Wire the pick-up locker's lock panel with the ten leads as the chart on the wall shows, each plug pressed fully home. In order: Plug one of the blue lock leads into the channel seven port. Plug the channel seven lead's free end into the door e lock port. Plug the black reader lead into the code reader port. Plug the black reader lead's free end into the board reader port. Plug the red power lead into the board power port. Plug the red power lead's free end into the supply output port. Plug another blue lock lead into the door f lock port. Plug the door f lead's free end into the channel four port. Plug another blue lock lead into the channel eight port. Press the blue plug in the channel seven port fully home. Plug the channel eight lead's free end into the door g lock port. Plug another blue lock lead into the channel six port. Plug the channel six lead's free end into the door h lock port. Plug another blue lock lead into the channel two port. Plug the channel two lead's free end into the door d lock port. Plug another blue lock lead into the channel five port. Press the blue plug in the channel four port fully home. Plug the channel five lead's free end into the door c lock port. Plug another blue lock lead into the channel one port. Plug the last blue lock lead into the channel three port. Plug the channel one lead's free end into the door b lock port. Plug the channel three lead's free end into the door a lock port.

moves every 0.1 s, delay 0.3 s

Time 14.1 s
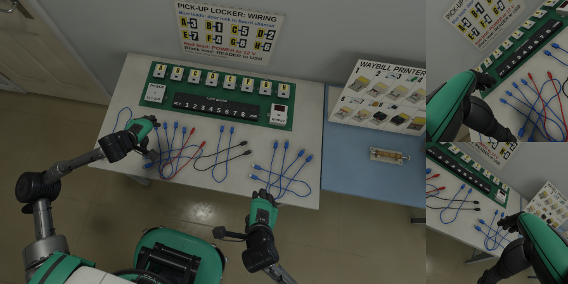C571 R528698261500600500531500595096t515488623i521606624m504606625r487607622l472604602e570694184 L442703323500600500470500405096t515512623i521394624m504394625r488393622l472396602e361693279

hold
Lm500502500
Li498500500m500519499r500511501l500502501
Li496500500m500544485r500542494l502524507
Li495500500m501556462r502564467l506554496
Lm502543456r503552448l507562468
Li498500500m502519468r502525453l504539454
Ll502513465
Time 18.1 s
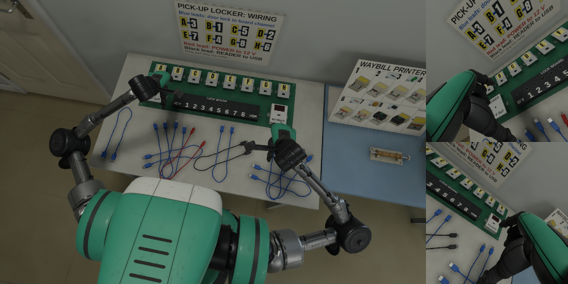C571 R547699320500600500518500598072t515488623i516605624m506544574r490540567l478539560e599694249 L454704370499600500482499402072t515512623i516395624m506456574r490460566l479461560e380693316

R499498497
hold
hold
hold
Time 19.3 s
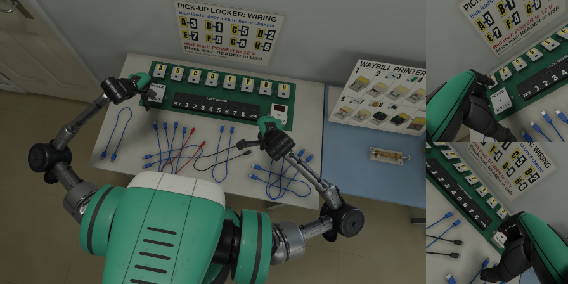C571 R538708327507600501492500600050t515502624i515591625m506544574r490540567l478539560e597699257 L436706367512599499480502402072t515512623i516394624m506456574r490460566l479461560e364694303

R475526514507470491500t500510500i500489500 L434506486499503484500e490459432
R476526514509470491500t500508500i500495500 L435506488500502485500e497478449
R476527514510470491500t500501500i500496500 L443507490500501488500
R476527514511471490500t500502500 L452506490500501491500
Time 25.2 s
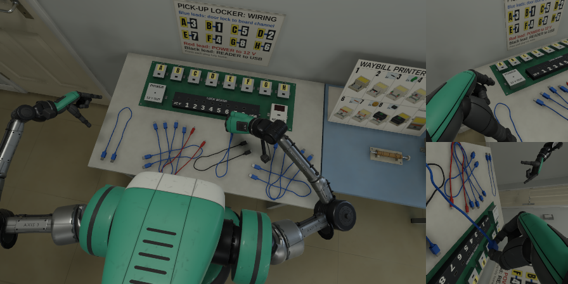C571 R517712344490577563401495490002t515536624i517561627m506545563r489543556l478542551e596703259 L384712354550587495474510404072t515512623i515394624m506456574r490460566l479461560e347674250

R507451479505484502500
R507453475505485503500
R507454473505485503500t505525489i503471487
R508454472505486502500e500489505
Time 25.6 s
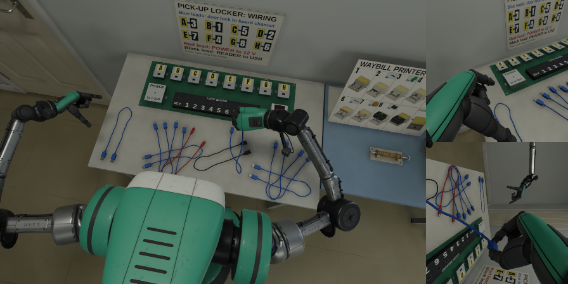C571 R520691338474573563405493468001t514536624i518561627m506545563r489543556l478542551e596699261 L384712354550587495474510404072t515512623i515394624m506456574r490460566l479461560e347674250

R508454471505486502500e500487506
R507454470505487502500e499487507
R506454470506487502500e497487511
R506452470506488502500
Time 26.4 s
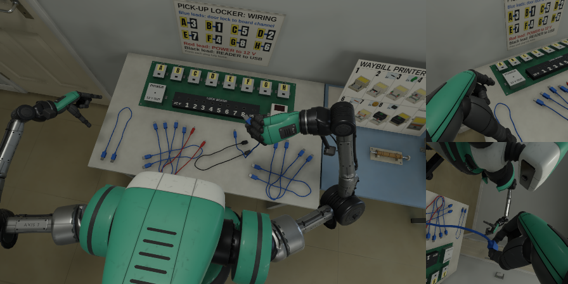C571 R525653314446561558424496435002t515536624i517561627m506545563r489543556l478542551e594689268 L384712354550587495474510404072t515512623i515394624m506456574r490460566l479461560e347674250

R446491492503494501500e485490524
R446495495502496501500e484490523
R452496497e485490520
R461497497501500501500
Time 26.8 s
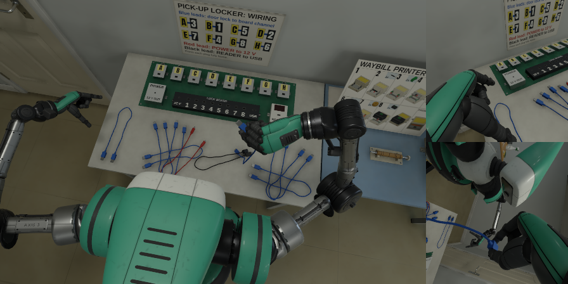C571 R513642307438556555433499426002t516536624i517561627m506545563r489543556l478542551e589683277 L384712354550587495474510404072t515512623i515394624m506456574r490460566l479461560e347674250

R469498498
R480498499
R491499499t505523491i503475490
Rt504515495i501482494m500500499
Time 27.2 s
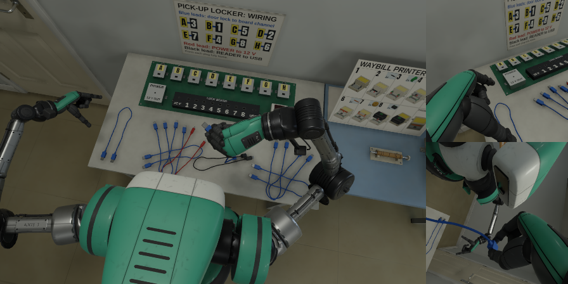C571 R496640305436555554435500424002t516536624i517561627m506545563r489543556l478542551e584679283 L383712354550587495474510404072t515512623i515394624m506456574r490460566l479461560e347674250

R501500500t504513496i500485495
hold
hold
Rt500514495i502486495
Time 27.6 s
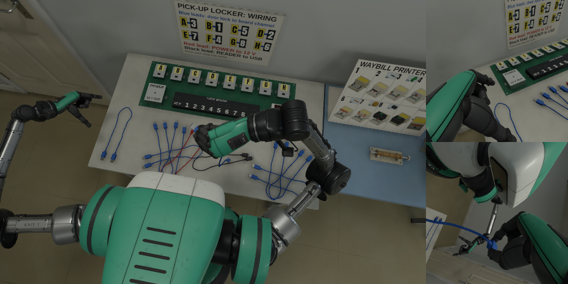C571 R490640305436554555435499424002t517536624i517561627m506545563r489543556l478542551e582678286 L384712354550587495474510404072t515512623i515394624m506456574r490460566l479461560e347674250

hold
hold
hold
R506510507t499513496
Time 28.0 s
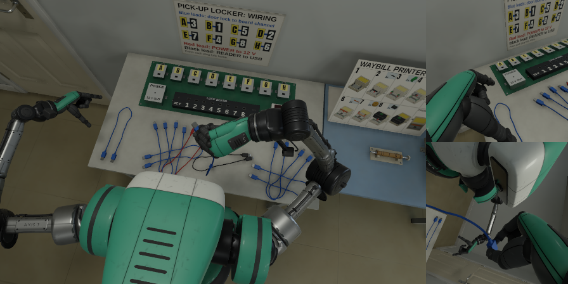C571 R490640305436554555435499424002t519535625i515561626m506545562r489543556l478542551e582678286 L384712354550587495474510404072t515512623i515394624m506456574r490460566l479461560e347674250

R513520515
R519530522503499496500
R521534525507497492500e507516492
R522536526510495487500t500515495i503484495m500500501e505510494
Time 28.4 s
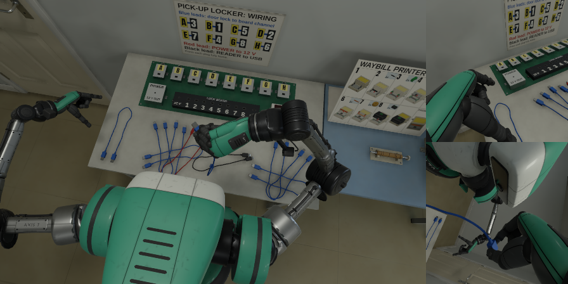C571 R492643306436554555435499424002t518536624i515561626m506545562r489543556l478542551e583682285 L383712354550587495474510404072t515512623i515394624m506456574r490460566l479461560e347674250

R521535525513494483500t499517494i503481494e502505497
R520534524514493480500t500520493i504479493e500501500
R519533522514493478500t500522491i504476491
R518531521514493477500t501525490i504474489
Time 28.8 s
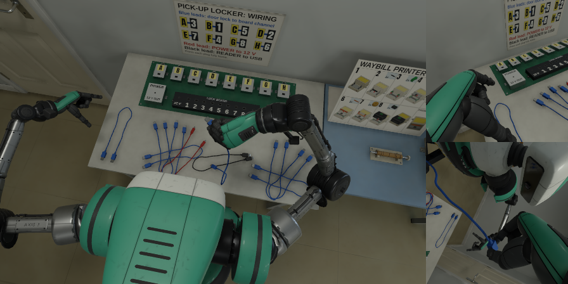C571 R501657317440556557440516422002t518535625i515561626m506545562r489543556l478542551e585687282 L384712354550587495474510404072t515512623i515394624m506456574r490460566l479461560e347674250

R517529521514492477500t502527488i504471487
R517529521513491476500t502526489e499494501
R516528520512491475500t504526489e503486496
R516527519512491474500e505480493 L500500500
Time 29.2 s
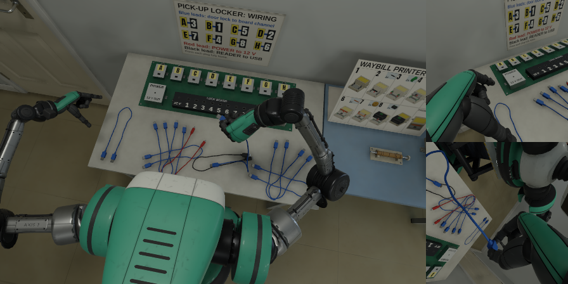C571 R509671326451560563458548423002t516536624i518561627m506545563r489543556l478542551e585687283 L384712354550587495474510404072t515512623i515394624m506456574r490460566l479461560e347674250

R515527519512491474500e505481493
R515527520511491474500e502484496
R514527520509491474500e501484497
R514527519508490473500e498485500
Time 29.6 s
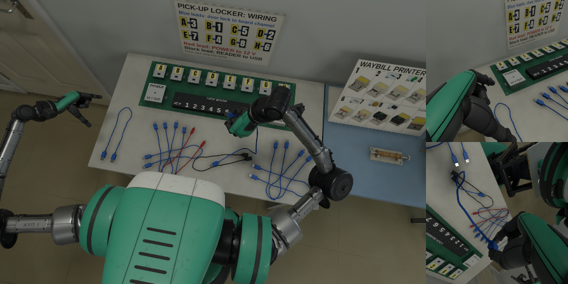C571 R516683335463563568490571430002t515536624i516561627m506545563r489543556l478542551e586681281 L384712354550587495474510404072t515512623i515394624m506456574r490460566l479461560e347674250

R514527519508490473500e497486501
R513527520507490473500e495486503
R513527520506490473500e493486505
R512528521505490473500e490483507
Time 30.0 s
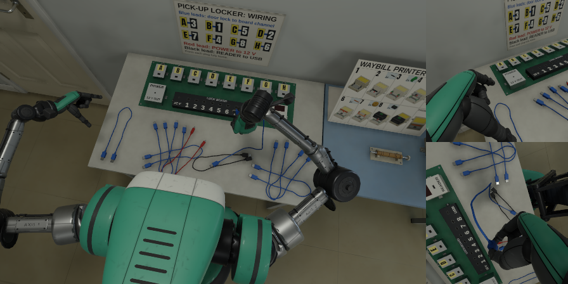C571 R522693343475565572523576440002t515536624i516561627m506545563r489543556l478542551e586676280 L384712354550587495474510404072t515512623i515394624m506456574r490460566l479461560e347674250

R512529521504490473500e490487508
R511530522503490473500e486487512
R510531523502490473500e481486515
R508532525501491473500e477488519
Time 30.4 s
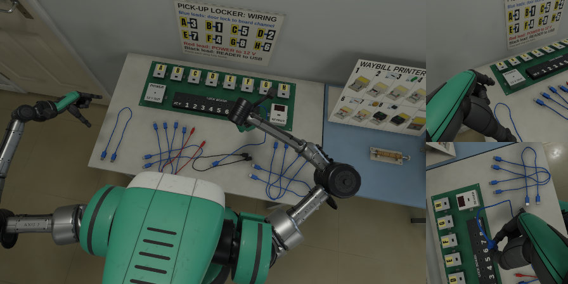C571 R528705351488565575559565452002t515536624i516561627m506545563r489543556l478542551e584671282 L384712354550587495474510404072t515512623i515394624m506456574r490460566l479461560e347674250

R505532527501491474500e471488522
R499535529500491476500e463493527
R491534530499492477500e458502530 Le500501501
R480533530498493480500t505526489i504472488
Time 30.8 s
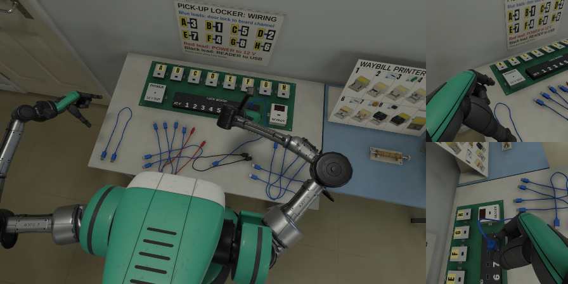C571 R533719362504564576587535466002t515536624i516560627m506545563r489543556l478542551e573665290 L384712354550587495474510404072t515512623i515394624m506456574r490460566l479461560e347674250

R471531528498494483500
R472532522499496490500
R478534515e473528515
R487531508e484525509
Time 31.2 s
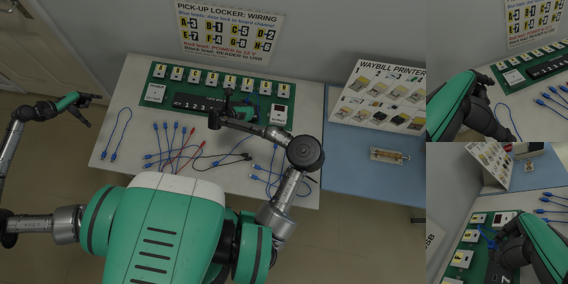C571 R530733375516563576597505476002t516536624i517561627m506545563r489543556l478542551e555668302 L384712354550587495474510404072t515512623i515394624m506456574r490460566l479461560e347674250

R493525504e491519505
R497514501
Rt505520493i502479492m500500499
Rt504513496i500485495
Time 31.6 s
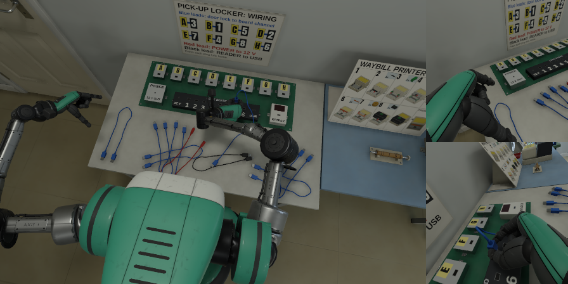C571 R522746380518562576598498479002t516536624i517561627m506545563r489543556l478542551e546678307 L384712354550587495474510404072t515512623i515394624m506456574r490460566l479461560e347674250

hold
Ri501486495
Rt500514495
hold
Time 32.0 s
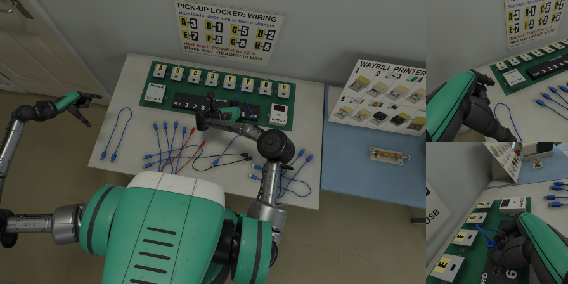C571 R522748380517562576598499479002t518535625i516561627m506545562r489543556l478542551e546679307 L383712354550587495474510404072t515512623i515394624m506456574r490460566l479461560e347674250

hold
hold
R500500500
hold
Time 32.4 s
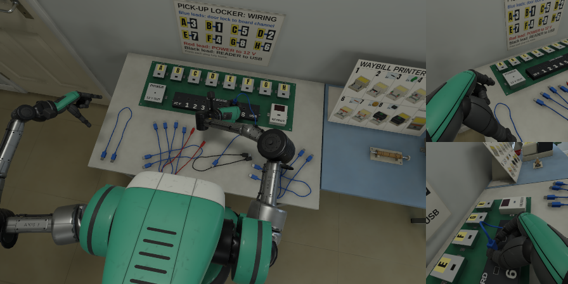C571 R522748380517562576598499479002t518535625i515561626m506545562r489543556l478542551e546679307 L384712354550587495474510404072t515512623i515394624m506456574r490460566l479461560e347674250

hold
Rt499513496
R502501498500499498500
R508504496500495495500
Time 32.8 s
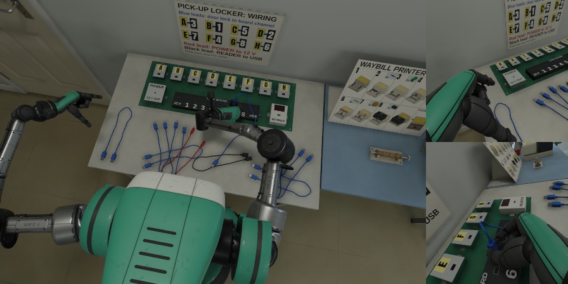C571 R522748380517562576598499479002t518535625i515561626m506545562r489543556l478542551e546679307 L384712354550587495474510404072t515512623i515394624m506456574r490460566l479461560e347674250

R510507495499492492500
R506509497499492491500
R501507499499494492500
R499504500499496496500t499514495
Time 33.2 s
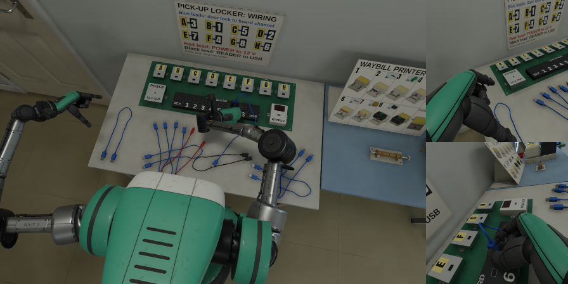C571 R524750379516562577599493485003t517535625i515561626m506545562r489543556l478542551e548679306 L383712354550587495474510404072t515512623i515394624m506456574r490460566l479461560e347674250

hold
R500500499500500500500
hold
hold
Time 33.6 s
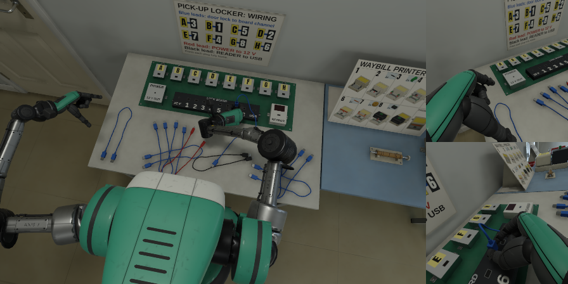C571 R524752379516561577599486492003t516535625i515561626m506545562r489543556l478542551e547679307 L383712354550587495474510404072t515512623i515394624m506456574r490460566l479461560e347674250

R500499500
hold
hold
hold
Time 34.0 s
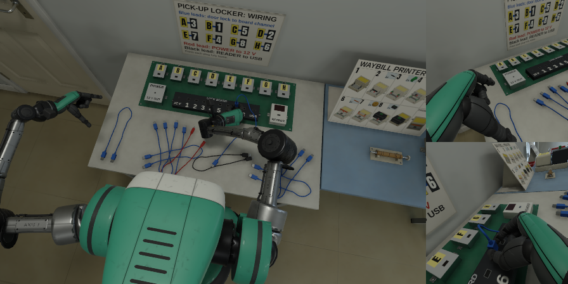C571 R524752379516561577599486491003t516535624i515561626m506545562r489543556l478542551e547679307 L383712354550587495474510404072t515512623i515394624m506456574r490460566l479461560e347674250

hold
R500500500501502503500
R499500501502505505500
R500500500503506506500
R501500500503506506500
hold
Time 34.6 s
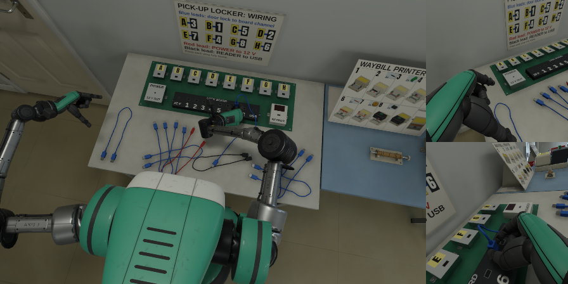C571 R524752379516561578599488489003t516535624i515561626m506545562r489543556l478542551e547680307 L384712354550587495474510404072t515512623i515394624m506456574r490460566l479461560e347674250

R500499500
hold
hold
hold
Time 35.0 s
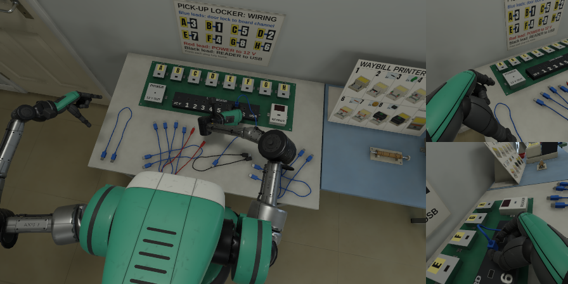C571 R524752379517560578598495482003t516535624i515561626m506545562r489543556l478542551e547681307 L384712354550587495474510404072t515512623i515394624m506456574r490460566l479461560e347674250

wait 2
R500500499
R500501499500500501500
R501503500
R501504500
R500505500
R500505499
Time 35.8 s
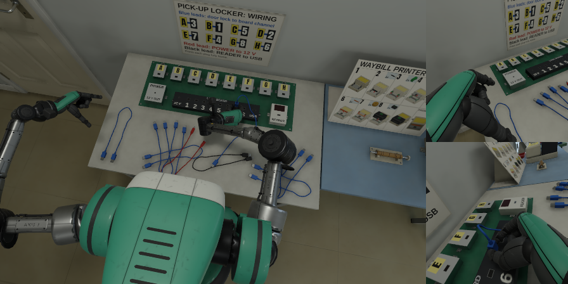C571 R524752379517560578598496482003t516535624i515561626m506545562r489543556l478542551e547681307 L383712354550587495474510404072t515512623i515394624m506456574r490460566l479461560e347674250

R500504499
Rt500516494i503482494m500500501
Rt500518494i504480493
Rt500521492i504477491
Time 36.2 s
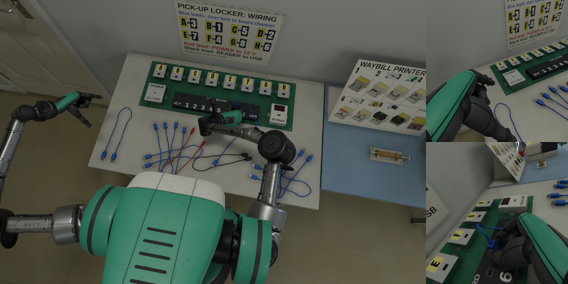C571 R524754379517560578598496482002t516535624i515561626m506545562r489543556l478542551e547682307 L384712354550587495474510404072t515512623i515394624m506456574r490460566l479461560e347674250

Rt501526489i505472488
R499502501499500499500t502533484i506465483
R498504501498500499500t502534483i507465482
R498506501498500499500
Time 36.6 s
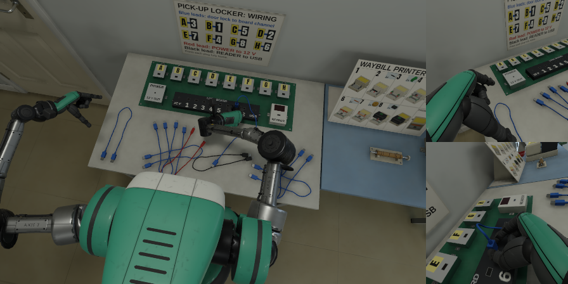C571 R524754379517560578598496482002t516536624i515561626m506545563r489543556l478542551e547682307 L383712354550587495474510404072t515512623i515394624m506456574r490460566l479461560e347674250

R497508501
R497508501
R497510500
R496512500
